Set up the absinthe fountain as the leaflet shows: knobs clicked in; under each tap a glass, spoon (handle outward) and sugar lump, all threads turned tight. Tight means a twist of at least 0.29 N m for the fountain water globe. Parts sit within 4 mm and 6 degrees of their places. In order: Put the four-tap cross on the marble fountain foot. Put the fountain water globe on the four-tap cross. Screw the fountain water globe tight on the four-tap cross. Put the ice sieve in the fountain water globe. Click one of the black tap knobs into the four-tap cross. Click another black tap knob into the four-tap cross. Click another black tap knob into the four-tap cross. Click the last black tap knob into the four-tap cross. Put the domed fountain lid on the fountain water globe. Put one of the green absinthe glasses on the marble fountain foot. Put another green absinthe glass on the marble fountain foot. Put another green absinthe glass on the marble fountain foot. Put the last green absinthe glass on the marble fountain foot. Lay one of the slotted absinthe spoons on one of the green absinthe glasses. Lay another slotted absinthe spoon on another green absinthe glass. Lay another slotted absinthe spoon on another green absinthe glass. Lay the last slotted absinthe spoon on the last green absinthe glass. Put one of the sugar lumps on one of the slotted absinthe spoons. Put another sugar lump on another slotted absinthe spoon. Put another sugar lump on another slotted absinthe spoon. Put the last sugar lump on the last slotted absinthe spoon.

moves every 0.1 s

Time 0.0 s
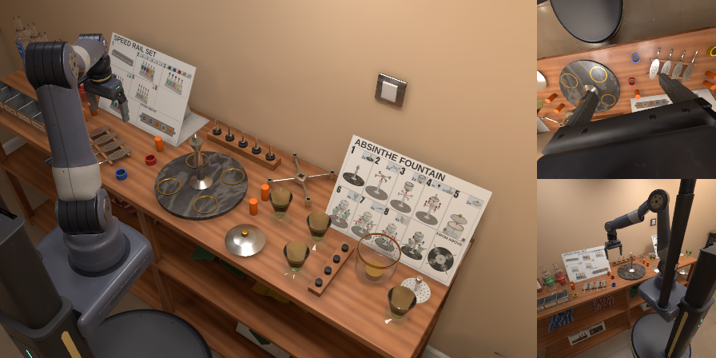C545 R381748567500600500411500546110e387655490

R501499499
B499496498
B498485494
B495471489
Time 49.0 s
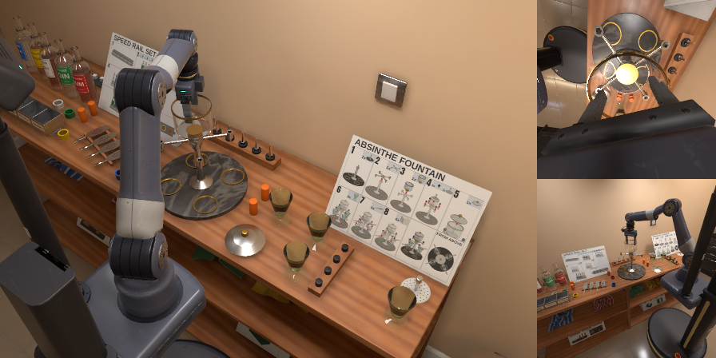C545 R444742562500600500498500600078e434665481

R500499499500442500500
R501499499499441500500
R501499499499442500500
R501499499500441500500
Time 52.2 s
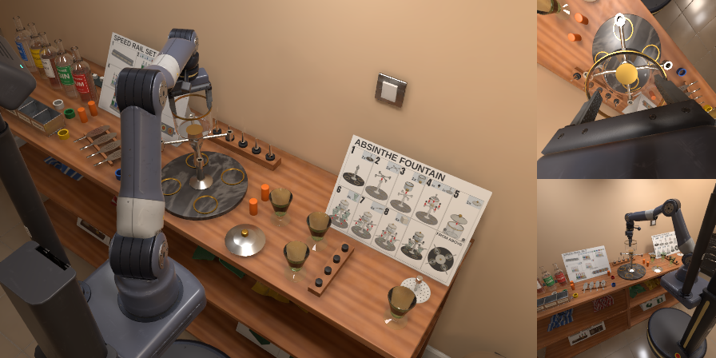C545 R444742563500600499404499472096e435666481

R500499495501559499500
R500499495501560499500
R499499495501561499500
R499499495500560499500
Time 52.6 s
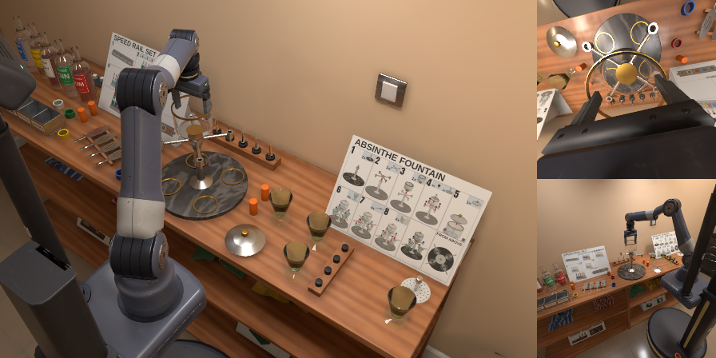C545 R445742563500600500418500557097e435665481

R499499496500559499500
R498499496500560499500
R498499496500560499500
R498499497500560499500
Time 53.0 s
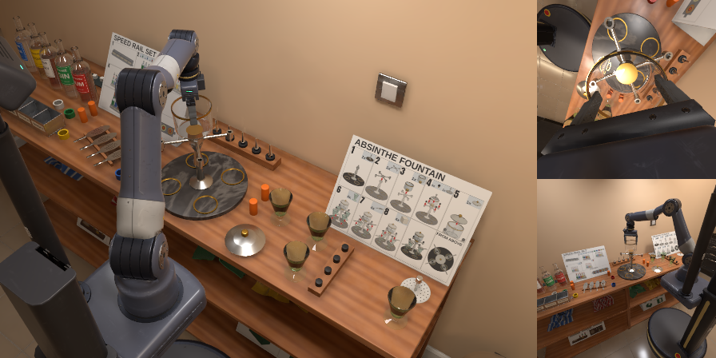C545 R445743563500600500493500600097e435665481

R498499497500559500500
R498499498500560500500
R499499498501559499500
R499499498501559499500
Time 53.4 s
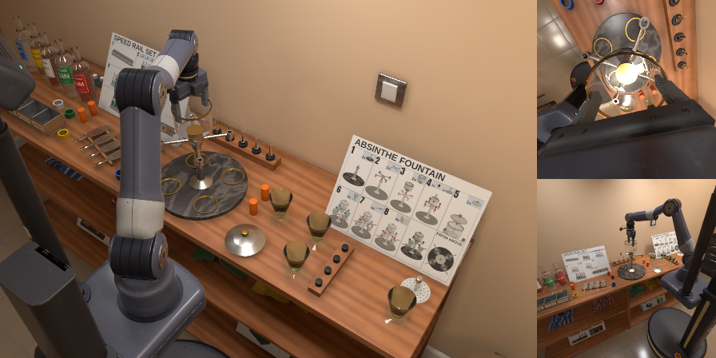C545 R444743562500600499573500568097e434665481

R499499498501560499500
R500499498501556499500
R500499498501535499500
hold
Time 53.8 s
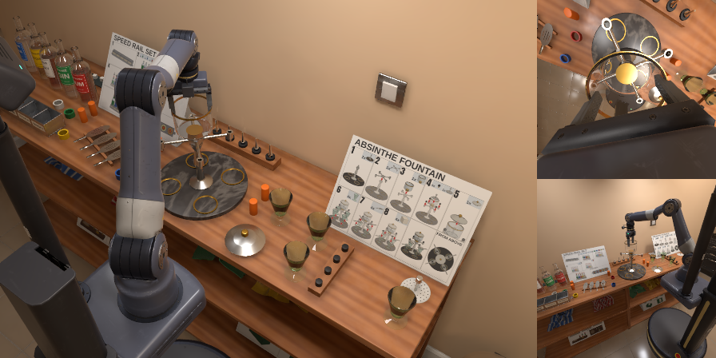C545 R444743563500600499599500510096e434665481

hold
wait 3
R501499498501500499490
R501499498501495499490
R501499498500475499490
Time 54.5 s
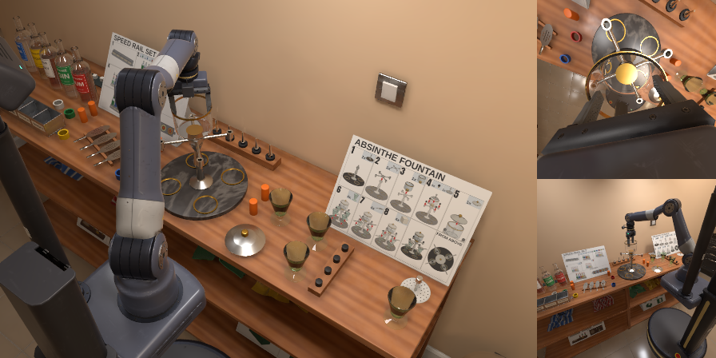C545 R444743562500600500599500514086e434665481

R500499498500454500492
R500499499500446500500
R501499499500443500500
R500499499500442500500
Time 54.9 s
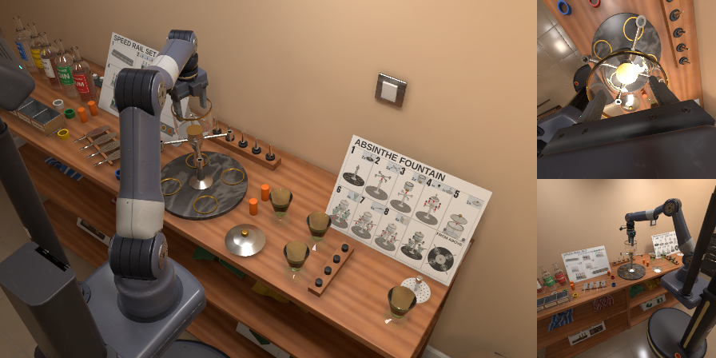C545 R444743562500600500562500578078e434665481

R500499499500442500500
R500499499500442500500
R501500498499442500500
R501500498499442500500
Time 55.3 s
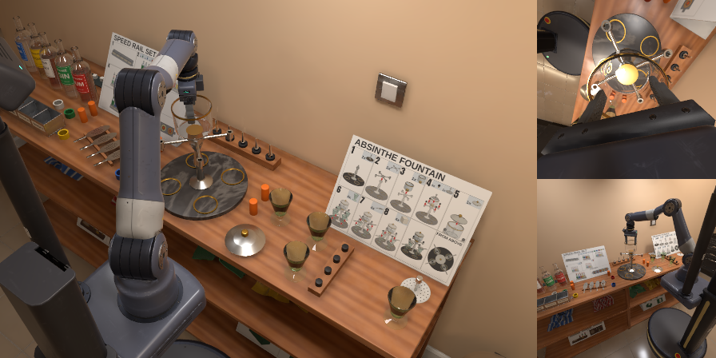C545 R444743562500600500479500598078e434665481

R501499499500444500500
R500499499500443500500
R500499499499443500500
R500499499499443500500
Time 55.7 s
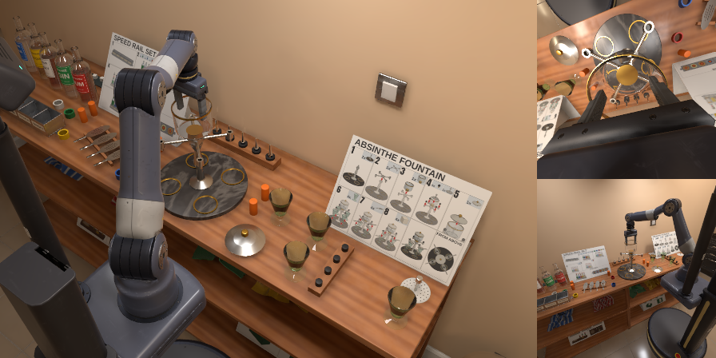C545 R444743562500600500412501548078e434665481

R501499499500443500500
R501499498500443500500
R500499498499443500500
R500499499499443500500
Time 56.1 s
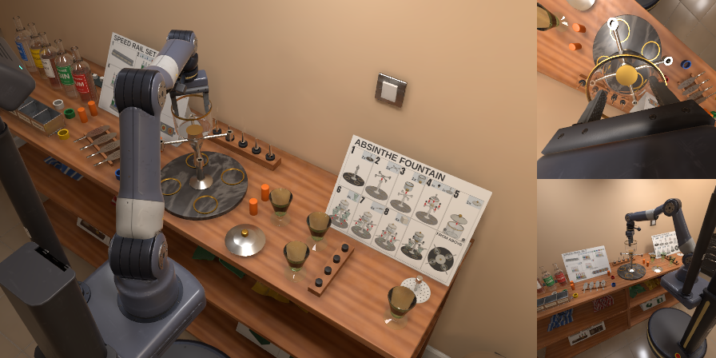C545 R444742562500600500406500465078e434665481

R500500499500442500500
R501500498500443500500
R501499498500442500500
R501499499499443500500
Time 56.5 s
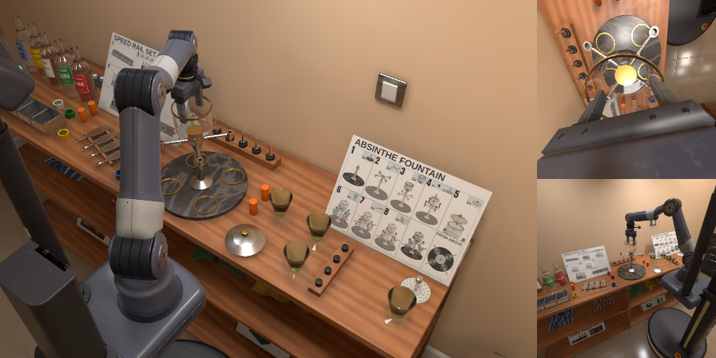C545 R444743562500600500466500406078e434665480

R500499499499442500500
R500499499500442500500
R500499499500443500500
R501499499500443500500
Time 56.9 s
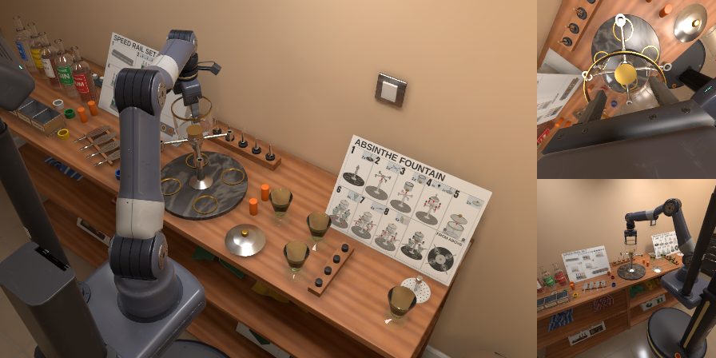C545 R444743562500600500550500413078e434665481

R500499499500446500532
R500499498500465500500
R500499498500486500500
hold
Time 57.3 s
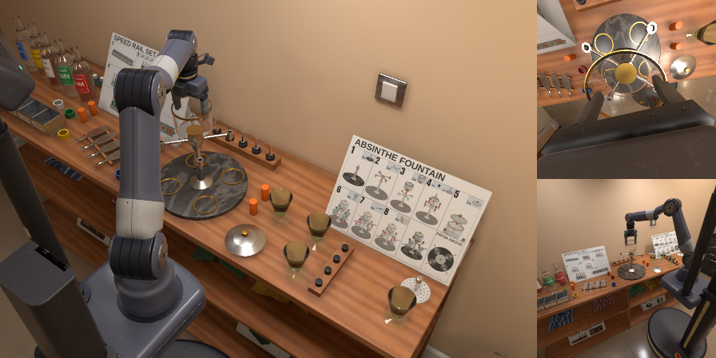C545 R444743562500600500587500451091e434665480

hold
hold
hold
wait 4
R501499499500522500500
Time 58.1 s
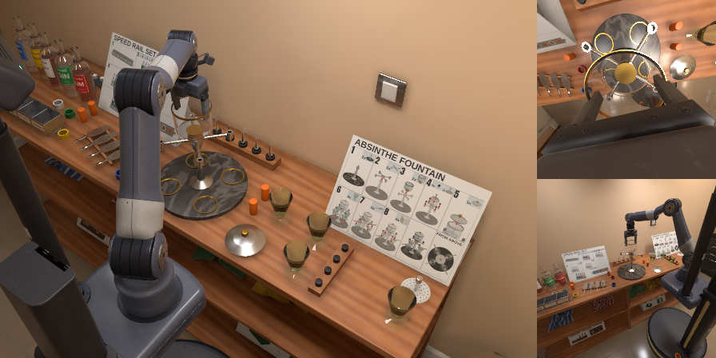C545 R444743562500600500585500448093e434665480

R501499499500544500500
R501499499500552500500
R502499499501551500500
R502499498501552500500
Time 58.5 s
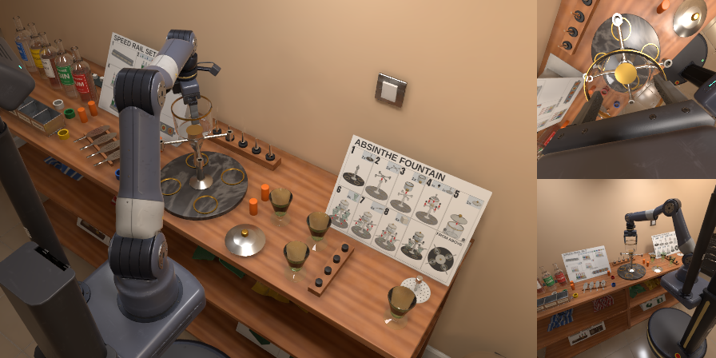C545 R443743563500600499525499403094e434665481

R502499498501552500500
R502499497501552500500
R502499497501552499500
R502499496501552499500
